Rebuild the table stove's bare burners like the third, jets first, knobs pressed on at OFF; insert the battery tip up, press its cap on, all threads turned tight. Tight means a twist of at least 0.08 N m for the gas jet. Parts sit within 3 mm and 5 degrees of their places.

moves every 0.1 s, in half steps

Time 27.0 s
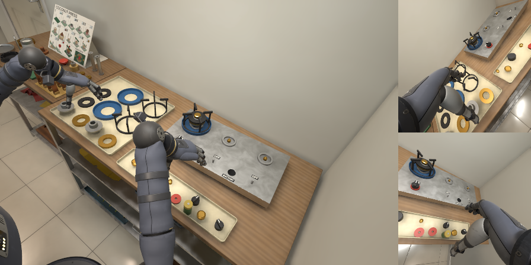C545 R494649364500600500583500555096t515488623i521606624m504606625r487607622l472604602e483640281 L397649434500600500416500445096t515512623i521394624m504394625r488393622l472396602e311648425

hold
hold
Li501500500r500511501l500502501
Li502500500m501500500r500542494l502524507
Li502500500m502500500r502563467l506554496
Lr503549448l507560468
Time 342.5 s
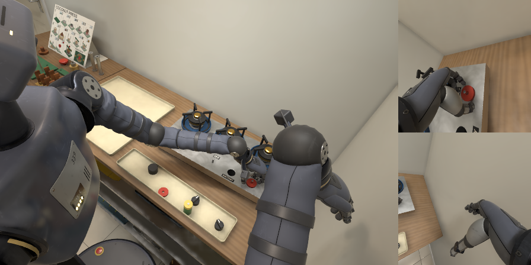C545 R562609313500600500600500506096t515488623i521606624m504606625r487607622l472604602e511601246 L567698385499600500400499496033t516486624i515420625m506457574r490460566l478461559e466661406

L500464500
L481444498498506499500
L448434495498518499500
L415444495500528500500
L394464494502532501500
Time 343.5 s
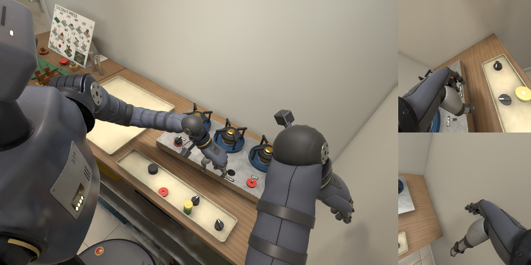C545 R562609312500600500600500506096t515488623i521606624m504606625r487607622l472604602e511601246 L522683382501600500408501538035t516488625i515419625m506457574r490460566l478461559e436659429

L382518490500530503500
L385524489499528502500
L386530488499528502500
L389538487500528500500
L394546487500528500500e417444522
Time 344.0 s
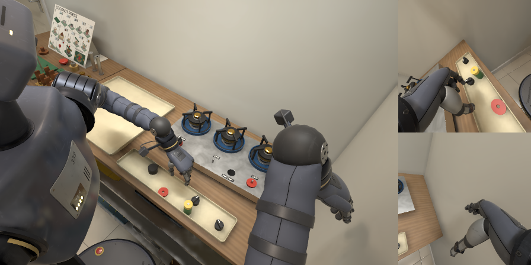C545 R562609313500600500600500506096t515488623i521606624m504606625r487607622l472604602e511601246 L490692379501600500421501562035t516488625i515419625m506457574r490460566l478461559e410646440

L410554489499524502500e434456510
L432562493499518502500
L458560495500512500500
L481548498
L496530499
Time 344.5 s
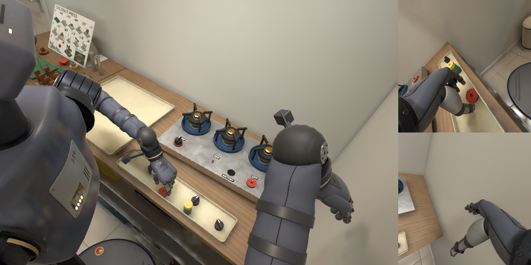C545 R562609313500600500600500506096t515488623i521606624m504606625r487607622l472604602e511600246 L477705377501600500430501571035t516488625i515419625m506457574r490460566l478461559e398640441

L500512500
L500502500
hold
hold
L502514501502498501500
L500526503502494501500
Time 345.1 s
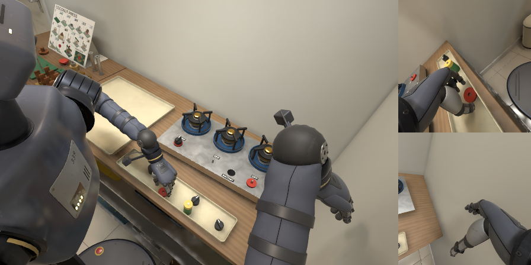C545 R562609313500600500600500506096t515488623i521606624m504606625r487607622l472604602e511600246 L477709378500600500429500570035t516488625i515419625m506457574r490460566l478461559e398641440

L500526503
L497522500
L500512500
L500504500
Lt499499499
hold
Lt499496500i500504500
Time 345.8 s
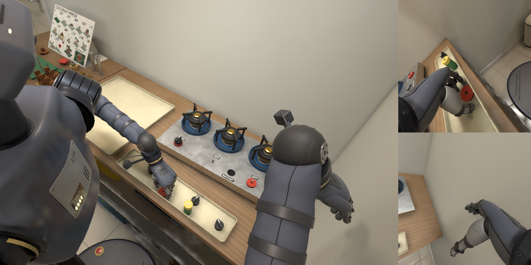C545 R562609312500600500600500506096t515488623i521606624m504606625r487607622l472604602e511600246 L477712378500600500428500569035t515487624i515419625m506457574r490460566l478461559e397643438

Lt500495500i500505500
Lt500495500
Lt500496500i500505500
Lt500496500i500505500
Lt500496500i500505500
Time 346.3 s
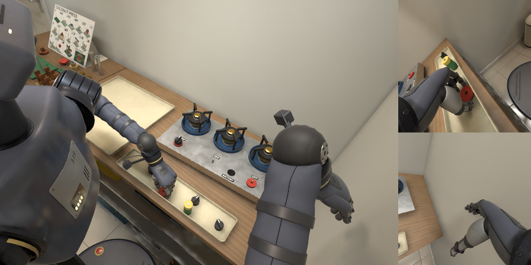C545 R562609312500600500600500506096t515488623i521606624m504606625r487607622l472604602e511600246 L477712377500600500428500569027t515482624i515424626m506457574r490460566l478461559e397643438

Lt500496500i500506500
Lt500496500i500506500
Lt500501500i500502500
Lt500496499i501506499m500500499r500499499
Lt501491498i502510498m500500497r500500497l501499497
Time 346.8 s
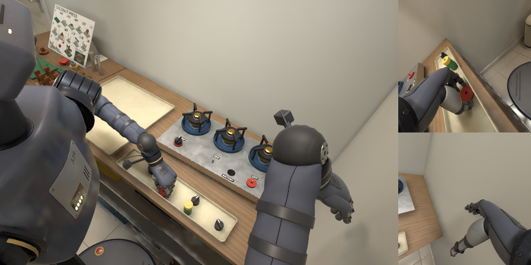C545 R562609312500600500600500506096t515488623i521606624m504606625r487607622l472604602e511600246 L477712377500600500428500569023t515480624i515426626m506457574r490460566l478461559e397643438

Lr500500497
Lm500500497r500500497
Lt500492499m500500497r500500497l501499498
Lm500500497l501500498
Lm500500497r500500497l500500498
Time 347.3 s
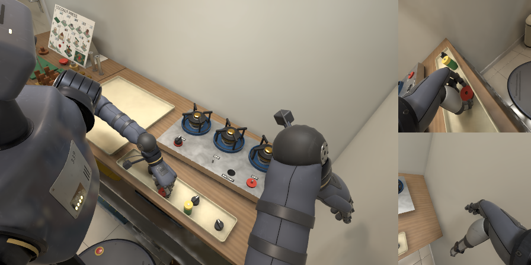C545 R562609312500600500600500506096t515488623i521606624m504606625r487607622l472604602e511600246 L477712378500600500428500569022t515478624i516427625m506457569r490460561l479460555e397643438

hold
L499498502m500500497r500499497l500500498
L503476502502502501500
L514450508500504500500t501493499i500508499m500500497l500499498
L539430522500512500500t501496499i500505499m500499499r500498499l500499499
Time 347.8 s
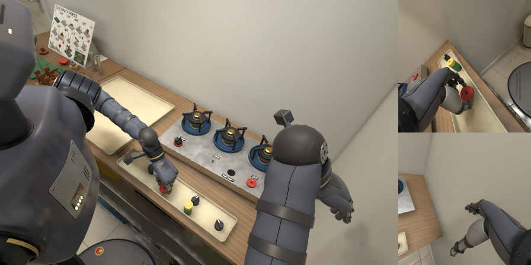C545 R562609312500600500600500506096t515488623i521606624m504606625r487607622l472604602e511600246 L479705379500600500429500571022t515479624i515427625m506456564r490459557l478459552e399641441

L564422539499522502500i500504499m500499501r500499501l500499501e579446558
L582426551499526502500m500500502r500500502l501500502e586450549
L593436556500526500500t500495499m500500502e582470528
L596446562500526500500e578498507
L596456562499528502500
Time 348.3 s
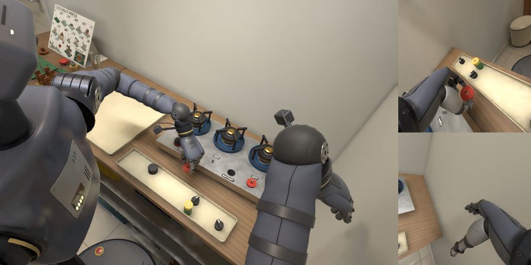C545 R562609313500600500600500506096t515488623i521606624m504606625r487607622l472604602e511600246 L503688394499600501449499586023t516479624i515427625m506456567r490459559l479459554e421632450

L599466561498530499500t500494499i501506499
L601478562498530499500t500493499i501507499
L591502555500528500500t500492499i501508499m500500499r499499499l500500499
L574524545500524500500t500491499i501509499m500500498r499499498l500499498
L540536526501514498500m500500497
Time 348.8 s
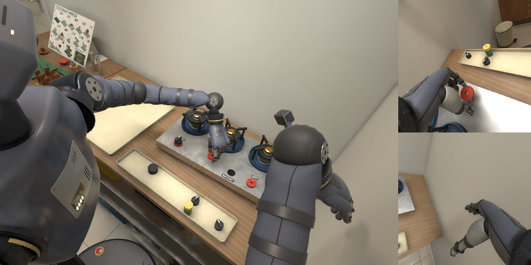C545 R563609313500600500600500506096t515488623i521606624m504606625r487607622l472604602e511600246 L527687408499600499472501596022t516479624i515428625m506456565r490458558l478459552e445640443

L513536510m500499498r500499498
L500522503t500492499i500507499l500500499
Lt500495499i500504499m500500501r501500500
Lt500496499m500501502r500501502l501501501
Lm500501503l501501502
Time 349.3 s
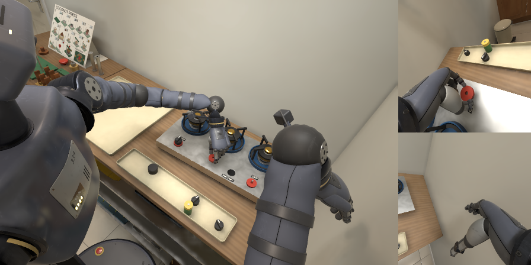C545 R562609313500600500600500506096t515488623i521606624m504606625r487607622l472604602e511600246 L527691409500600500473500596023t516479624i515427625m506456565r490458558l479459552e447642441

Lr500501502l501501502
L500500500
hold
hold
L500502503
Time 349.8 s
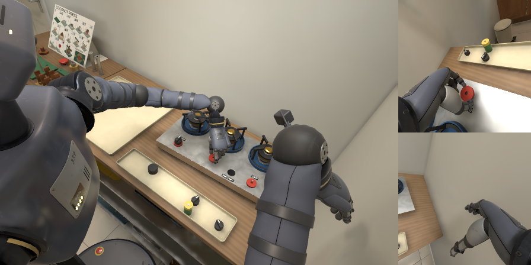C545 R562609313500600500600500506096t515488623i521606624m504606625r487607622l472604602e511600246 L527692409500600500473500596023t516479624i515427625m506456567r490459559l479460554e447642441

L499506504
L500514503
L500520500
L498522499
L500522500
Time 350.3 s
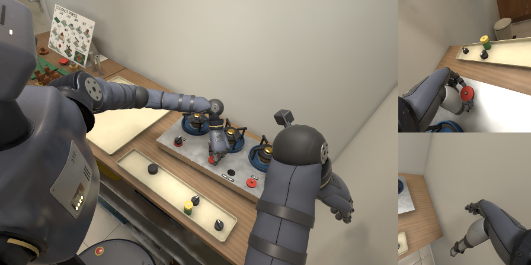C545 R562609313500600500600500506096t515488623i521606624m504606625r487607622l472604602e511600246 L528696410500600500473500596023t516479624i515427625m506456567r490459559l479460554e447644440

L500518500
L498510499
L498504499
hold
hold
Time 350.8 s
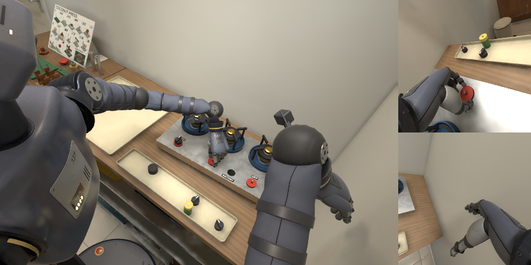C545 R562609313500600500600500506096t515488623i521606624m504606625r487607622l472604602e511600246 L527698410500600500473500596023t515479624i515427625m506456567r490459559l479460554e447645439

Lt500497500i500502500m500500501
Lt500499500i500501500m500499500
Lt500502500i500499500m500500499
Lt500503500i500497500
Lt500504500i500496500m500501500
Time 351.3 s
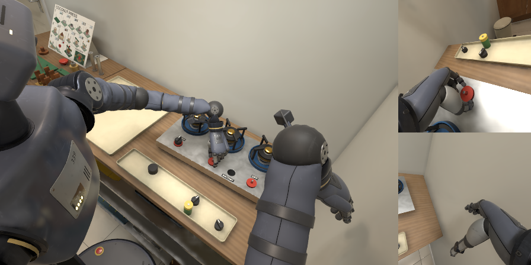C545 R562609313500600500600500506096t515488623i521606624m504606625r487607622l472604602e511600246 L527698410500600500473500596027t515482624i515425625m506456566r490459559l479460554e447645439

Lt500505500i500495500m500500502r500500502l500500502
Lt500504500i500496500m500500505r500500503
Lt500503500m500500506r500500503
Ll500500502
Lm500500503r500500502
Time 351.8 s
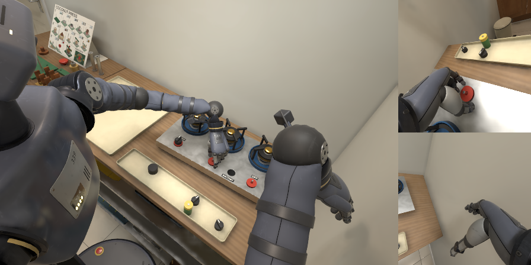C545 R562609313500600500600500506096t515488623i521606624m504606625r487607622l472604602e511600246 L527698410500600500473500596033t515487624i515420625m506456573r490459563l478460557e447645439

Ll500500502
Lr499500502l500500502
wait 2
L500482500r500501501l500501501
L500464500
L500460500l501501501
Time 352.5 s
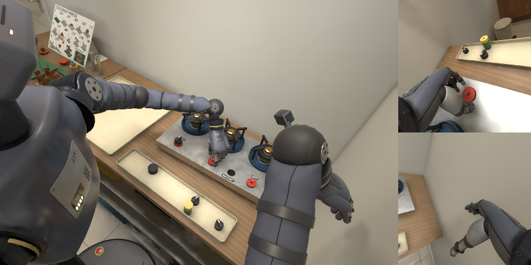C545 R562609313500600500600500506096t515488623i521606624m504606625r487607622l472604602e511600246 L528694410500600500473500596034t515487624i515420625m506456574r490460566l478461559e447643440

L500470500
L500482500
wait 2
L500500500
Li500499500
Lt500503501i501496501m500500505
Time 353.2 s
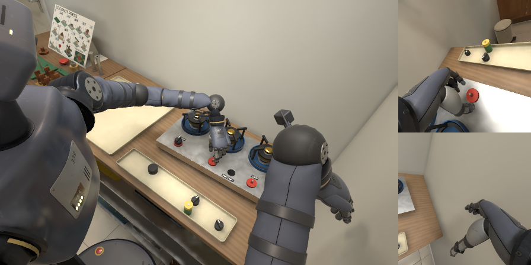C545 R562609313500600500600500506096t515488623i521606624m504606625r487607622l472604602e511600246 L527690410500600500473500596034t515487624i515420625m506456574r490460566l479461560e447642441

Lt500510501i503487501m499496522
Lt500519500i505481500m498475542
Lt500521498i506483499m499451542
Li506488498m501451526
Lm502466506
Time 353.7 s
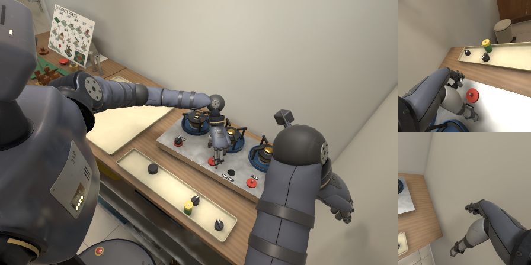C545 R562609313500600500600500506096t515488623i521606624m504606625r487607622l472604602e511600246 L527690410500600500473500596091t515510624i522397625m505413625r490460566l479461560e447642441

Lm501481500
hold
L498496499t500497501i500504501m500507501
L497482490500496500500t500489501i500512500m500513500
L493470477500490500500t500485501i500510500m500512500
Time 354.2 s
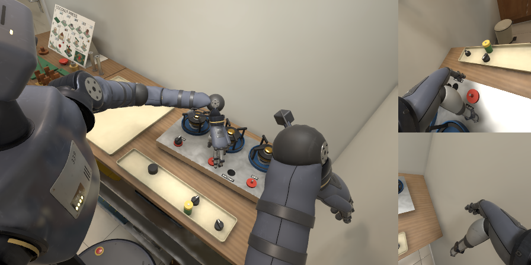C545 R562609313500600500600500506096t515488623i521606624m504606625r487607622l472604602e511600246 L527689409500600500471500596089t515507624i523402627m506404625r490460566l479461560e446641442

L483476444500478500500t500488500i500507499m500512500
L472492412500468500500t500490499i500509499m500512500
L462508398500466500500t500488500i500511500m500512500
L458518397500466500500t500487500i500511500m500512500
L456528400500468500500t500488500i500512500m500512500
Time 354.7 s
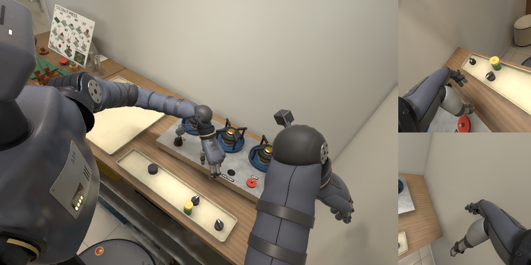C545 R562609312500600500600500506096t515488623i521606624m504606625r487607622l472604602e511600246 L519688387500600501447499585051t515486624i523419625m506422625r490460566l479461560e438644442

L455534407498470499500t500490500i500512500m500511500
L460540424497474500500t500491500i500511500m500505500
L469546446497480500500t500498500i500505500m500504500
L482544471500488500500t500497500i500503500
L493536490t500499500
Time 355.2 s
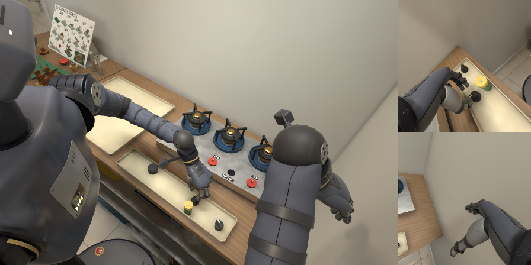C545 R562609312500600500600500506096t515488623i521606624m504606625r487607622l472604602e511600246 L510699369500600499430500572028t515476624i523432626m506433625r490460566l479461560e431654435

L498520499t500494499i500504499m500503499r500500498l500500498
Lt500498500i500501500m500501500r501500500l500500499
Lt500499500m500499500r500500501l500500501
Lr500500501l500500501
hold
hold
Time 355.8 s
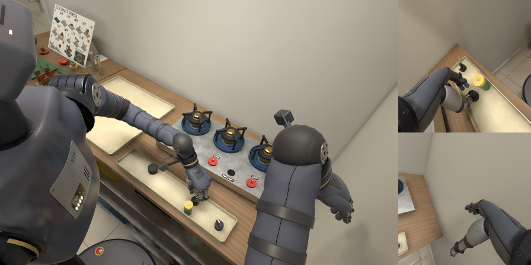C545 R562609312500600500600500506096t515488623i521606624m504606625r487607622l472604602e511600246 L510701368500600500430500571024t515473624i523434626m506434625r490460566l478461560e430655434

L503516502
L503532502
L502534501501500498500
L500526500
L498514499
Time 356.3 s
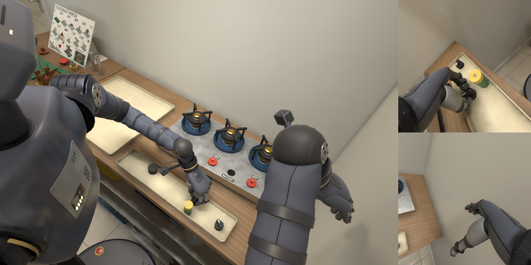C545 R562609313500600500600500506096t515488623i521606624m504606625r487607622l472604602e511600246 L510708369500600500430500571024t515473624i523434626m506434625r490460566l478461560e429656432

hold
hold
Lt500496500i500505500m500504500
L500500500t500495500m500505500
Li500506500m500505500
Lt500496500i500506500m500505500
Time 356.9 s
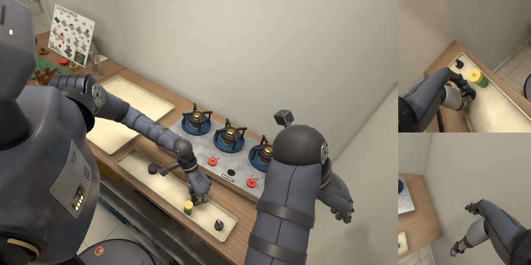C545 R562609312500600500600500506096t515488623i521606624m504606625r487607622l472604602e511600246 L510708369501600500430500571014t515468624i524440626m506439625r490460566l478461560e429656432

Lt500496500i500506500m500505500
Lt500496500i500506500m500505500
Lt500501500i500502500m500503500
Lt502482494i498509496m500508496r500500499l501500499
Lt504464483i496517492m499515491r500500497l501500497
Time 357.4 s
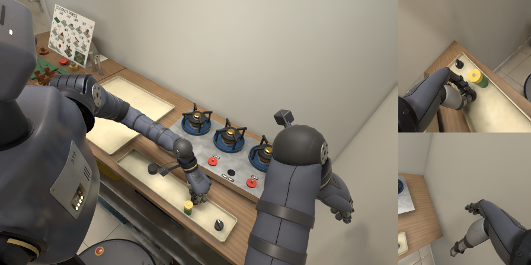C545 R562609312500600500600500506096t515488623i521606624m504606625r487607622l472604602e511600246 L510708369500600500430500571007t515466624i523445626m506444625r490460565l479461559e429656432

Lt507453471i495523487m499521486
Lt507455472m499520487r500500497l501500497
Li495525487m500521487r500500497l501499497
Lr500500497
Li494525487r500500497l500500498
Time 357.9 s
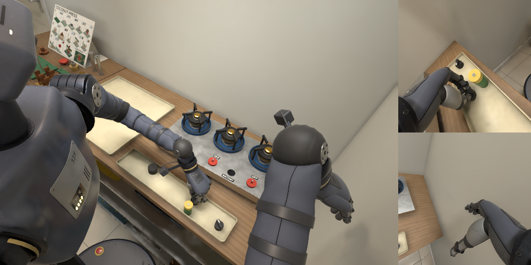C545 R562609313500600500600500506096t515488623i521606624m504606625r487607622l472604602e511600246 L510708369501600500430500571005t516464624i525444625m506444625r490460560l479460554e429656432

Lr500499497l500500498
L500496500
L502474501
L504446505r500499498l500499499
L514420524500496500500
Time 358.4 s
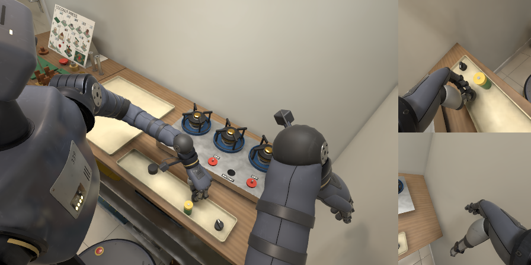C545 R562609312500600500600500506096t515488623i521606624m504606625r487607622l472604602e511600246 L511700370501600500430500571005t516464624i524444626m506444625r490459557l479460552e430655434

L527406546500490500500e518466529
L538416572499488502500r499499499l500499499e516460532
L543436591499486502500
L546458604500484500500
L544474610500482500500
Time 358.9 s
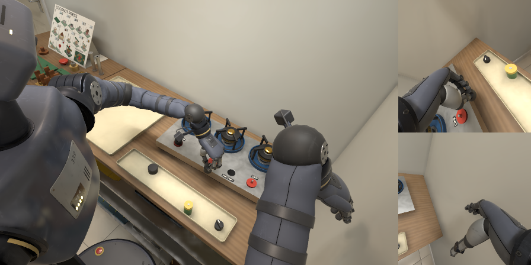C545 R562609313500600500600500506096t515488623i521606624m504606625r487607622l472604602e511600246 L522682393500600500421501561005t516464624i524444626m506444625r490458556l478458551e433644443

L536494604500482500500
L528510588500484500500
L516524555
L506528525502496501500
L501520508
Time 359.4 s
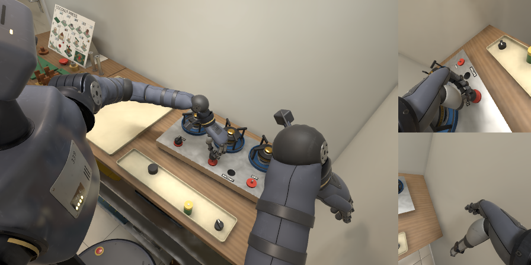C545 R562609313500600500600500506096t515488623i521606624m504606625r487607622l472604602e511600246 L528686410499600499415500553005t516464624i524444626m506444625r490458556l478458551e432640446

L500506500501500498500
hold
hold
L500500500
hold
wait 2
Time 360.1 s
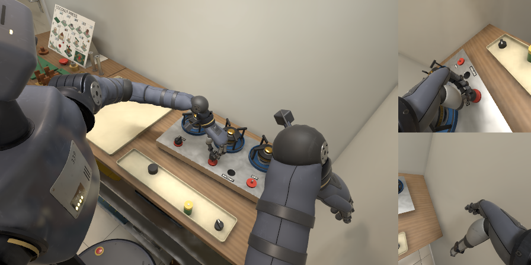C545 R562609313500600500600500506096t515488623i521606624m504606625r487607622l472604602e511600246 L528687410500600500415500553005t516464624i524444626m506444625r490458556l478458551e432640445

L502500497500498500500
L505502496500496500500
L504506498
L500512500
L500520500t506457473i493526486r500499500
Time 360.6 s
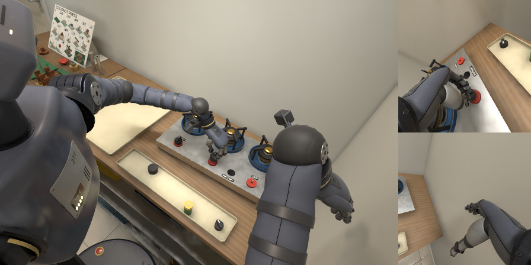C545 R562609313500600500600500506096t515488623i521606624m504606625r487607622l472604602e511600246 L528689409500600500414500552005t516464624i524444626m506444625r490458556l478458551e432641445

L498524499
L498518499
L500510500
L500504500
hold
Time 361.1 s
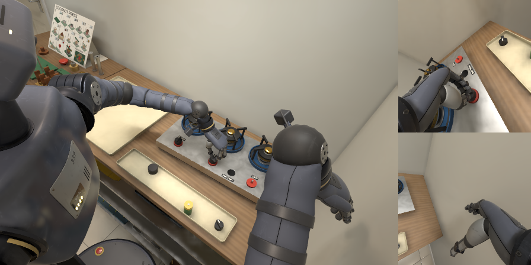C545 R562609312500600500600500506096t515488623i521606624m504606625r487607622l472604602e511600246 L528692409500600500414500552005t516464624i525444625m506444625r490457556l478458551e432643444

hold
L500510500
L500516500
L497524500
L497530500
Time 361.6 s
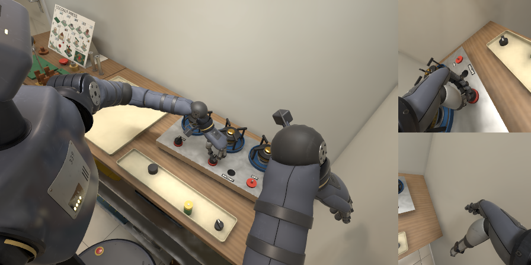C545 R562609312500600500600500506096t515488623i521606624m504606625r487607622l472604602e511600246 L528692409502600500414502552005t515464624i525445625m506444625r490457556l478458551e432643443

L499538502t507456473i494524488
L499544502
hold
hold
hold
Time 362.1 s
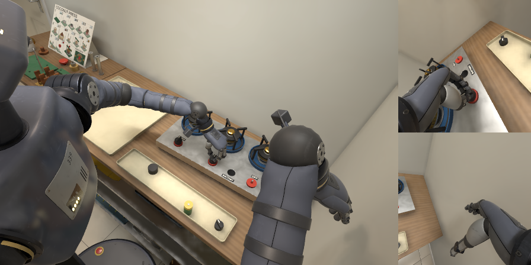C545 R561609312501600500600499506096t515488623i521606624m504606625r487607622l472604602e511601246 L528692409502600500414502552005t515465623i523445625m505444624r490457556l478458551e432644443

L500530503
L500516503
L500504503
L499494502
L500494500
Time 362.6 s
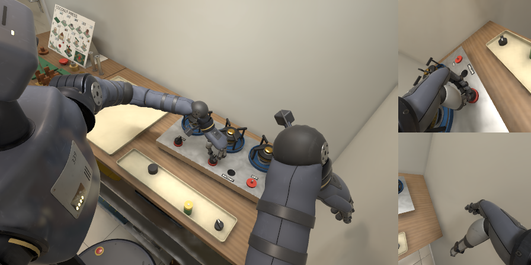C545 R563609313500600500600500506096t515488623i521606624m504606625r487607622l472604602e511601246 L528692409500600500415500552006t515465624i523444626m505444625r490457556l478458551e432643444

hold
hold
hold
L500500500
hold
hold
